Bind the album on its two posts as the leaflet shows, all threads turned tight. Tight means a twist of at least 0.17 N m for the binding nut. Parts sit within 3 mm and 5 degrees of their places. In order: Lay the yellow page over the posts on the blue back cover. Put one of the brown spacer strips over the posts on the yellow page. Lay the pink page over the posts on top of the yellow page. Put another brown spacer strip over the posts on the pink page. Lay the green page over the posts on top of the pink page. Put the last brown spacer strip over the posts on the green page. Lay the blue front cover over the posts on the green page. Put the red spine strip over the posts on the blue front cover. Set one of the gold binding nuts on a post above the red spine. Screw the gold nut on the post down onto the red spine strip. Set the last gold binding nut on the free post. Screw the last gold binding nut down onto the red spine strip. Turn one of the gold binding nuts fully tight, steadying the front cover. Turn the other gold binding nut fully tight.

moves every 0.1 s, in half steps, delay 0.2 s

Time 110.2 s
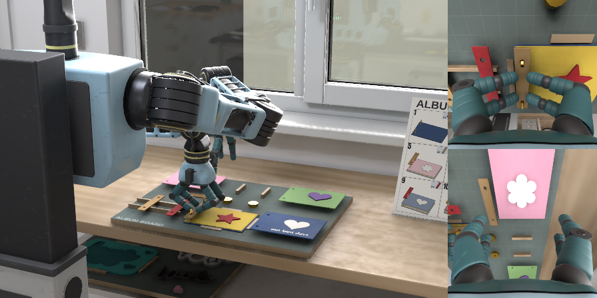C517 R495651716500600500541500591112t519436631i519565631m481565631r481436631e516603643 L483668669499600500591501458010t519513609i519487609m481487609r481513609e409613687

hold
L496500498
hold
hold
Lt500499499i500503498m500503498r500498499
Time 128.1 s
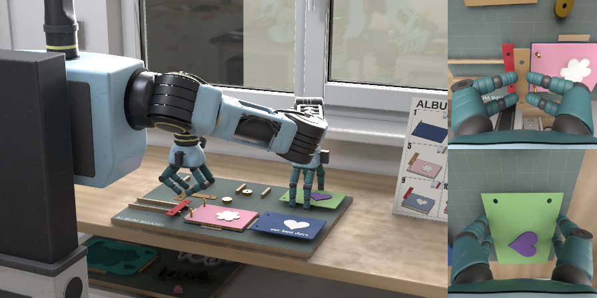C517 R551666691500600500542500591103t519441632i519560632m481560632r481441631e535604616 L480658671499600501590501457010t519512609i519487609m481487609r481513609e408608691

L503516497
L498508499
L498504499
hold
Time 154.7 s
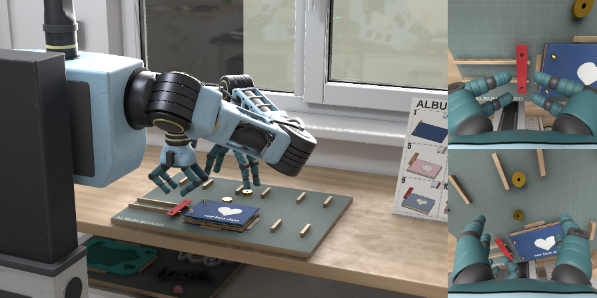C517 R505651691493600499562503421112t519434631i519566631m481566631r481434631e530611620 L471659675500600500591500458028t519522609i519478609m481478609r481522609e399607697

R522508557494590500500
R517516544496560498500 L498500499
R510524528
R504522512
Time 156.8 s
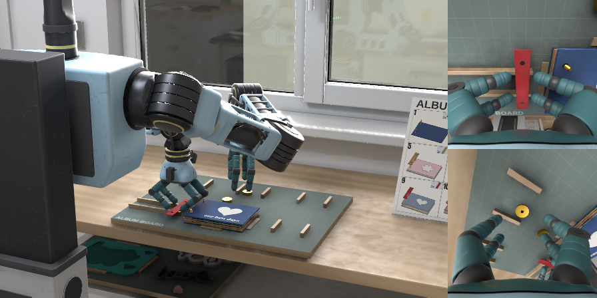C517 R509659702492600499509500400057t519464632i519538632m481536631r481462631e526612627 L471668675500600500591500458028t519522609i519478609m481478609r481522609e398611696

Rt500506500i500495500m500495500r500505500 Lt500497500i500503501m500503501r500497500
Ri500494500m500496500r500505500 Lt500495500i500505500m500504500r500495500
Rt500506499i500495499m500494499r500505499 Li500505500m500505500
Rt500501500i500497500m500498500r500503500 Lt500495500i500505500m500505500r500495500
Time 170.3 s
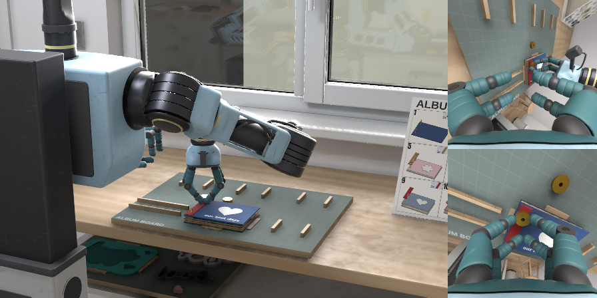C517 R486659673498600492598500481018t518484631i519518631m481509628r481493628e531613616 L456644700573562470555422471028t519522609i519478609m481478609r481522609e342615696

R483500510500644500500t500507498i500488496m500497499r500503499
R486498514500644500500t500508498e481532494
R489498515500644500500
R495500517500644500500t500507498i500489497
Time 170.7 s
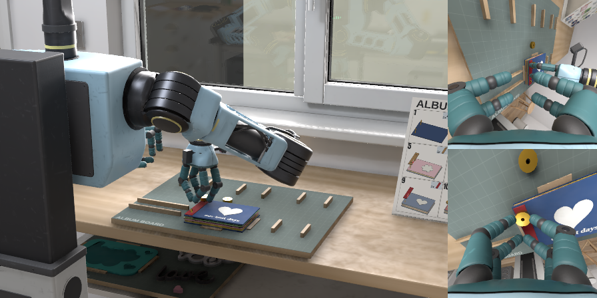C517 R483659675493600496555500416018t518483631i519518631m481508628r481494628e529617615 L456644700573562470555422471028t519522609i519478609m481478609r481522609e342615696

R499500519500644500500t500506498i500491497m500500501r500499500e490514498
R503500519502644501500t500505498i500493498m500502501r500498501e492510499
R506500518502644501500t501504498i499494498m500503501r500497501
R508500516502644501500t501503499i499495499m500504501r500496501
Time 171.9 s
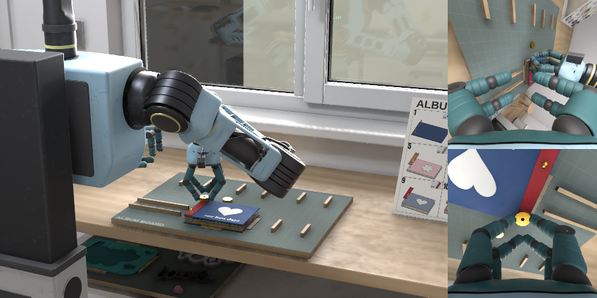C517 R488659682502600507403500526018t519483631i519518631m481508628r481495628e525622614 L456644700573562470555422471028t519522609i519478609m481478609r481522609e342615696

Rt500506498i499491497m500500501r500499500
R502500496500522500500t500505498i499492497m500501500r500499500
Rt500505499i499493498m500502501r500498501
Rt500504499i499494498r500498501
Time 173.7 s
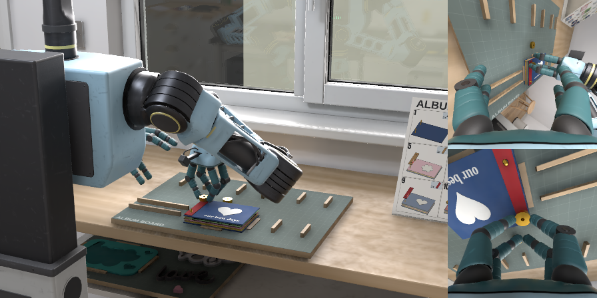C517 R490659681505600506423500564020t518483631i519519631m481509628r481493629e524624614 L456644700573562470555422471100t519557632i519441632m481442632r481558632e342615696

R481500505501372498500t500493499i500507499m500510501r500488501 Lt500490500i500510500m500511500r500489500
R480498502501356498500t500493500m500511502r500487502 Lt500489500i500511500m500512500r500489500
R477498497500352500500t500497500i500502500m500510502r500489502 Lt500489500i500511500m500512500r500488500
R479498494500350500500 Lt500489500i500511500m500512500r500489500
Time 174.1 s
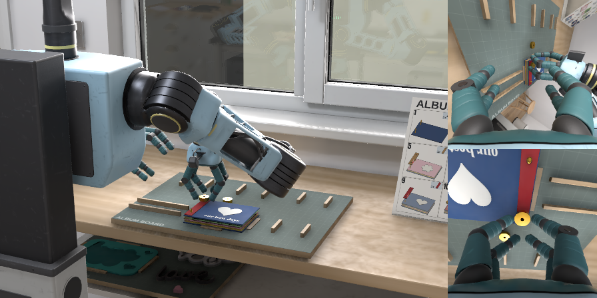C517 R487659682500600508400500500033t518475631i519525631m481518630r481482630e526620615 L456644700573562470555422471074t519544631i519454632m481456631r481545631e342615696

R480498490500350500500t500501500m500504501r500496501 Lt500489500i500511500m500512500r500489500
R482500486500350500500i500499500 Lt500488500i500511500m500512500r500488500
R484500481500350500500 Lt500488500i500512500m500512500r500488500
R489500478500350500500r500499500 Lt500495500i500512500m500505500r500490500
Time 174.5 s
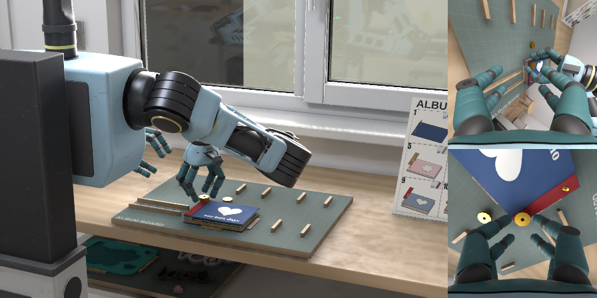C517 R483659681494600505433500426032t518476631i519524631m481522631r481478631e529616616 L456644700573562470555422471049t519531631i519466632m481469631r481532631e342615696

R494498478500348500500m500501500 Lt500495500i500506500m500505500r500494500
R496498477500348500500 Lt500499500m500501500r500499500
R503498477500348500500 Lt500494498i500505498m500507498r500495498
R507498477500350500500 Lt500499500i500502500m500501500r500499500
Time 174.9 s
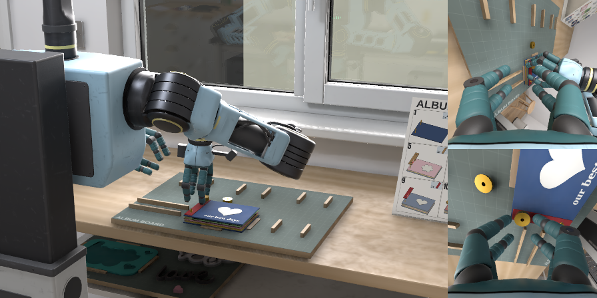C517 R482659678492600500501500400032t518476631i519524631m481523631r481477631e531612616 L456644700573562470555422471035t519525631i519474632m481475631r481525631e342615696

R511500479500350500500 Lt500499500i500502500m500501500r500499500
R515500480500350500500
R517500485500350500500
R520500489500350500500
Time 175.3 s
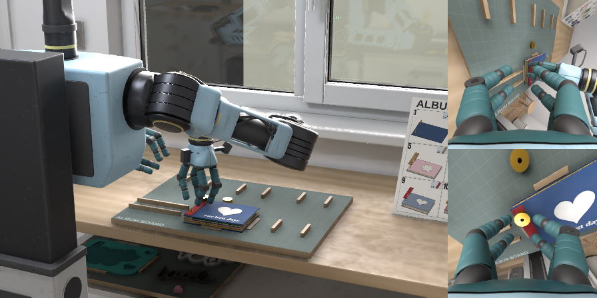C517 R484659674495600494575500434032t518476631i519524631m481523631r481477631e533608617 L456644700573562470555422471031t519523631i519476631m481476631r481524631e342615696

R521498496500350500500
R522498500500348500500
R520498504500348500500
R519498508501348498500
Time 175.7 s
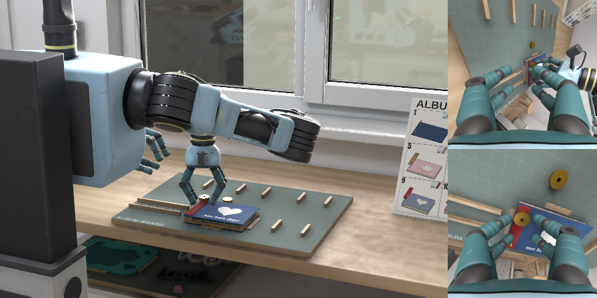C517 R487659673501600492599500512032t518476631i519524631m481523631r481477631e534604618 L456644700573562470555422471031t519523631i519476631m481476631r481524631e342615696

R517498511501350498500
R515498515501350498500
R510500517500350500500
R505500519500350500500
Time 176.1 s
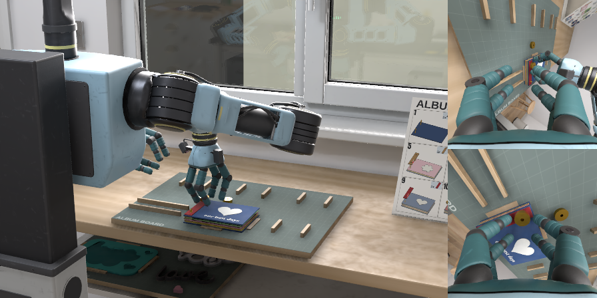C517 R491659676507600497548500588032t518476631i519524631m481523631r481477631e535601619 L456644700573562470555422471031t519523631i519476631m481476631r481524631e342615696

R501500520500350500500
R497498518501356498500
R497498514501396498500
R497498507500442500500
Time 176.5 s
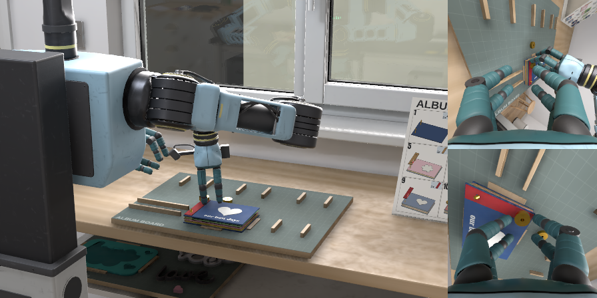C517 R491659679507600502477500597032t518476631i519524631m481523631r481477631e536598619 L456644700573562470555422471031t519523631i519476631m481476631r481524631e342615696

R499498502500478500500
hold
hold
R499500497
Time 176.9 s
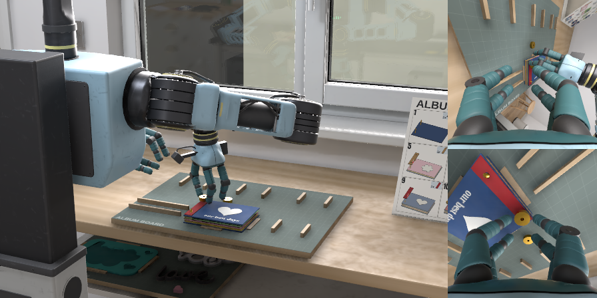C517 R491659680507600504453500588032t518476631i519524631m481523631r481477631e536597619 L456644700573562470555422471031t519523631i519476631m481476631r481524631e342615696

Rt500505500i500494500m500496500r500505500
hold
R500500496500526500500t500505500m500496500
R502500490500570500500t500505500i500495500m500496500r500505500
R503500482500612500500t501500500i500500499m500496500
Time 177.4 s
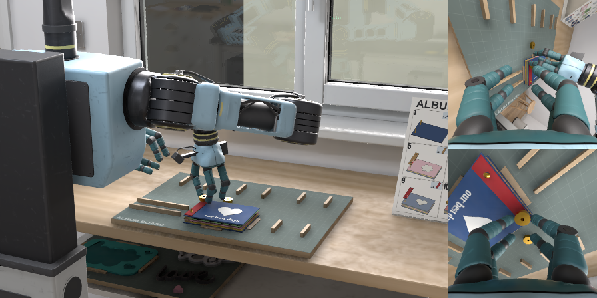C517 R491659680507600504459500591023t518481631i519520631m481520631r481481631e536597619 L456644700573562470555422471031t519523631i519476631m481476631r481524631e342615696

R500500478500636500500t500502499i500496498m500498499r500502499
R496500477500646500500t500505498i500492497m500494498r500506498
R492500477500650500500t500508497i500487496m500490496r500510496
R489498480500650500500t500508497i500486495r500510496
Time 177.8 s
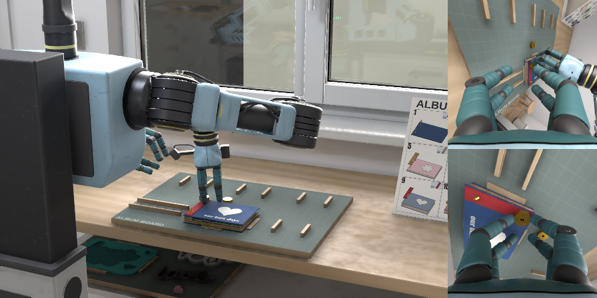C517 R491659677508600498520500598021t519481631i519518631m481516630r481485630e536600619 L456644700573562470555422471031t519523631i519476631m481476631r481524631e342615696

R484498481500650500500t500509497m500492497r500508497
R480498485500650500500i500487496m500496499
R479498489502650501500
R477498493502650501500r500501500
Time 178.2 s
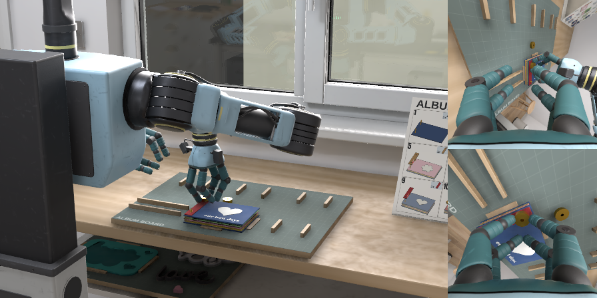C517 R489659674504600493586500550019t519482630i519517631m481508627r481494627e535603618 L456644700573562470555422471031t519523631i519476631m481476631r481524631e342615696

R477500497502650501500
R477500504500650500500
R479500509499650502500
R482498512499652502500
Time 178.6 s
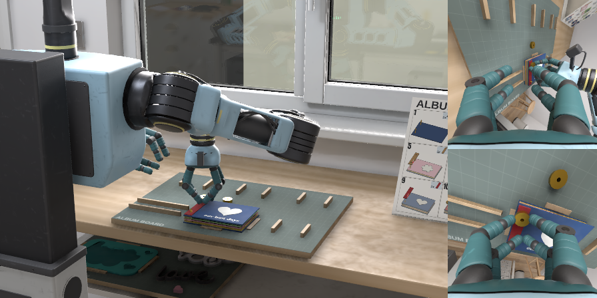C517 R485660673498600493595500469019t518483630i519517631m481508627r481493627e533607617 L456644700573562470555422471031t519523631i519476631m481476631r481524631e342615696

R485498515500652500500
R489498517500650500500
R492498519500650500500
R496498520502650501500
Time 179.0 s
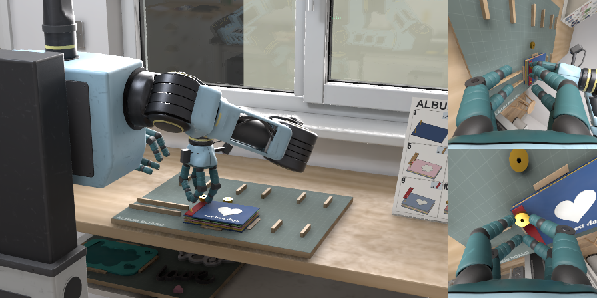C517 R483659676493600496540500408019t518483630i519517631m481508627r481493627e532610617 L456644700573562470555422471031t519523631i519476631m481476631r481524631e342615696

R501500520502650501500
R505498519502650501500
R510500517500650500500t500508498i499486495
R514498514500650500500
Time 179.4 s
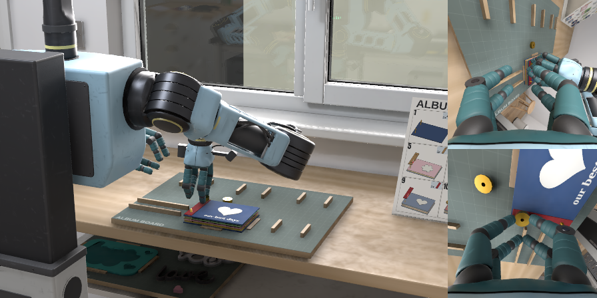C517 R483659680493600503459500409018t518483630i519517631m481508627r481493627e530614616 L456644700573562470555422471031t519523631i519476631m481476631r481524631e342615696

R517498511500650500500
R519498506500650500500
R521500502500650500500
R520500498500652500500
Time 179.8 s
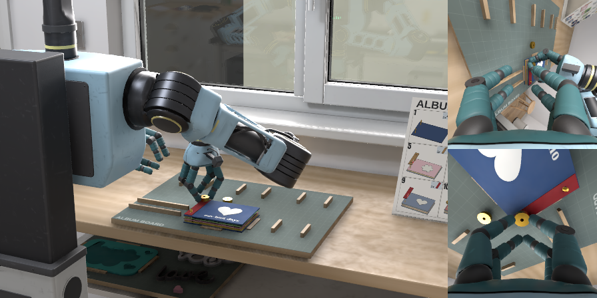C517 R485659682497600507405500470019t518482631i519517631m481508627r481493627e528618615 L456644700573562470555422471031t519523631i519476631m481476631r481524631e342615696

R522500494500652500500
R516498492500626500500
R509498493500580500500
R504498495
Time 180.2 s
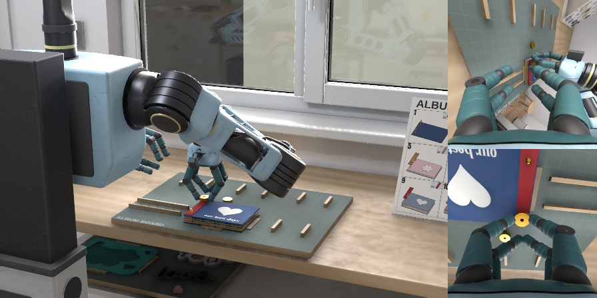C517 R489660682504600506416500555018t518482631i519517631m481508627r481493627e525622614 L456644700573562470555422471031t519523631i519476631m481476631r481524631e342615696

hold
hold
hold
Rt500506498i499490497
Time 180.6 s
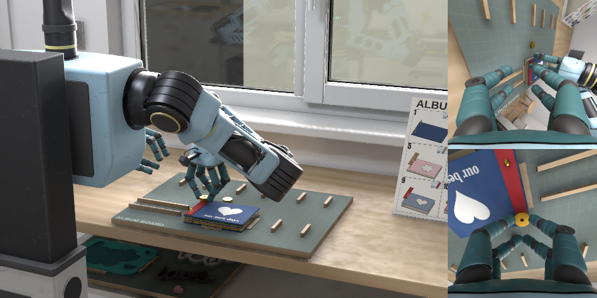C517 R490660681505600506422500563019t518482631i519517631m481508627r481493627e524623614 L456644700573562470555422471031t519523631i519476631m481476631r481524631e342615696

R498498499500492500500t500502499i500496499m500499500r500501500
R493498501500454500500t500499500i500501500m500501500r500499500
R486498503500408500500t500497500i500503500m500503500r500497500
R481498503501374498500t500495500i500505500m500506500r500494500
R480498502501356498500t500494500i500506500m500511502r500488502
R479498498500352500500t500497500i500504500m500511503r500488503
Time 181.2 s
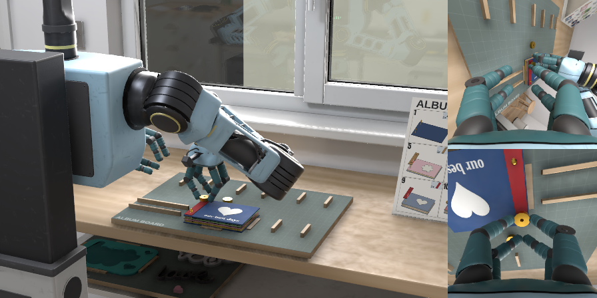C517 R488659682503600507407500537023t518480631i519519631m481509627r481492628e526621615 L456644700573562470555422471031t519523631i519476631m481476631r481524631e342615696

R479498494500350500500m500510503r500490503
R479500487500350500500t500501500r500493502
R480500485500350500500m500504501
R486500481500350500500
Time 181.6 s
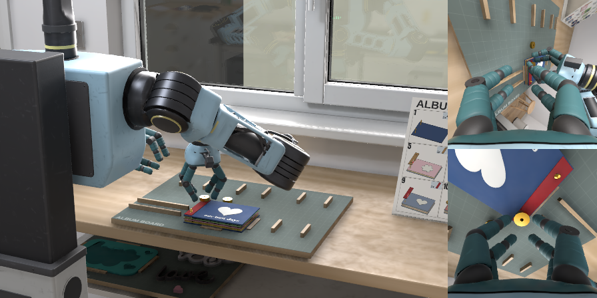C517 R485659682497600507409500457031t518476631i519524631m481520630r481480630e529616616 L456644700573562470555422471031t519523631i519476631m481476631r481524631e342615696

R489498478500350500500
R494498478500350500500r500499500
R496498477500350500500
R503500477500350500500
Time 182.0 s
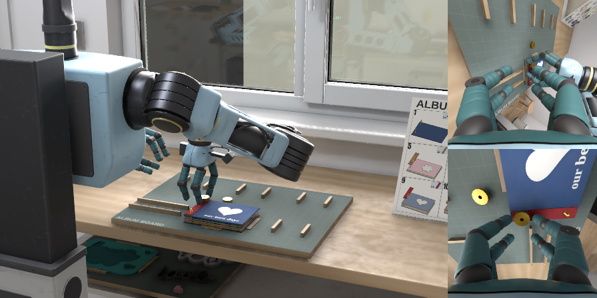C517 R482659679493600502471500404031t518477631i519524631m481523631r481477631e531612616 L456644700573562470555422471031t519523631i519476631m481476631r481524631e342615696

R507500477500350500500
R513498479500350500500
R514498482500350500500
R519498486500350500500
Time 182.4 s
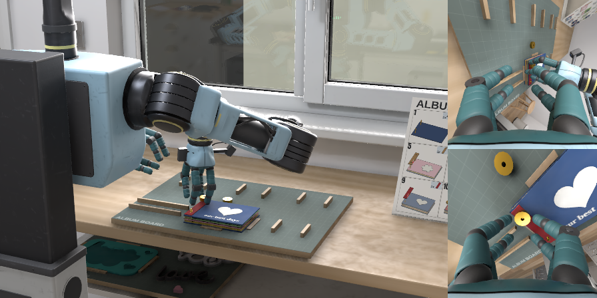C517 R483659675493600496552500415031t518477631i519524631m481523631r481477631e533609617 L456644700573562470555422471031t519523631i519476631m481476631r481524631e342615696

R519500491500350500500
R522500494501350498500
R522498498501350498500
R520498504501350498500
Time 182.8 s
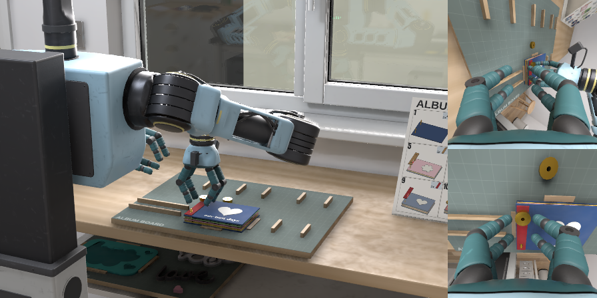C517 R486659673499600492600500492031t518477631i519524631m481523631r481477631e534605618 L456644700573562470555422471031t519523631i519476631m481476631r481524631e342615696

R519498508498350499500
R516500513498350499500
R514500514498350499500
R509498519500350500500
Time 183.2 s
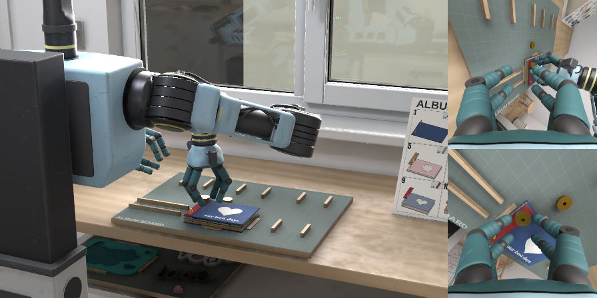C517 R489659674505600494579500561031t518477631i519524631m481523631r481477631e535602619 L456644700573562470555422471031t519523631i519476631m481476631r481524631e342615696

R505498519500350500500
R501498520500350500500
R499498519501356498500
R497500514501396498500
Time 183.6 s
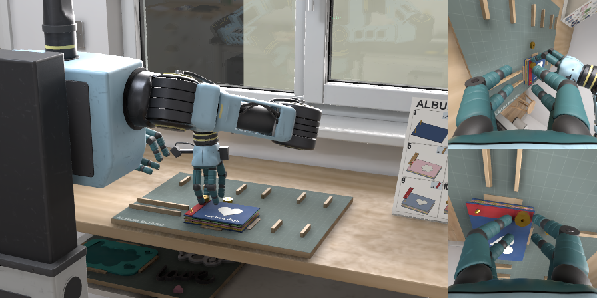C517 R491659678508600500497500600031t518477631i519524631m481523631r481477631e536599620 L456644700573562470555422471031t519523631i519476631m481476631r481524631e342615696

R497498507500440500500
R497500501500478500500
hold
hold
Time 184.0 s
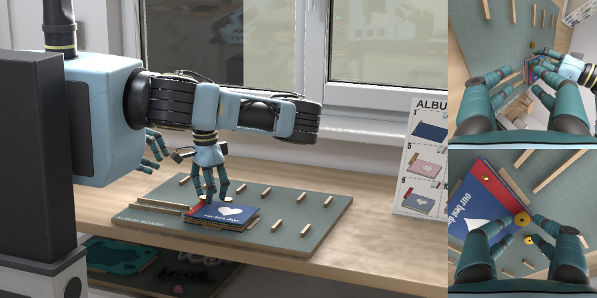C517 R491659680507600503453500588031t518477631i519524631m481523631r481477631e536597620 L456644700573562470555422471031t519523631i519476631m481476631r481524631e342615696

hold
Rt500505500i500495500m500496500r500505500
R501500498500508500500
R501500492500548500500t500505500i500495500m500496500
R504500484502592501500t500505500i500495500m500496500r500505500
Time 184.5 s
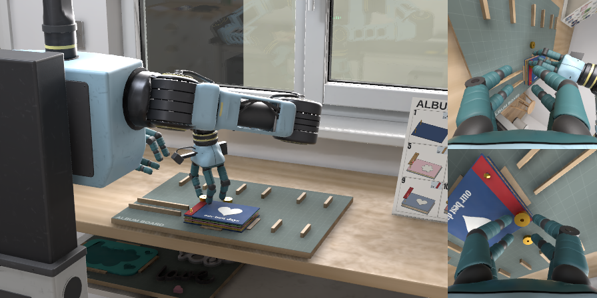C517 R491659680507600504453500588027t518479631i519522631m481522631r481478631e536597620 L456644700573562470555422471031t519523631i519476631m481476631r481524631e342615696

R502498479502628501500t500501500i500498500m500499500r500501500
R500498478502642501500t500504498i500493497m500495498r500506498
R495498476499648502500t500507497i500488495m500490496r500509496
R489500478499650502500t500508497i500486495m500489496r500511496
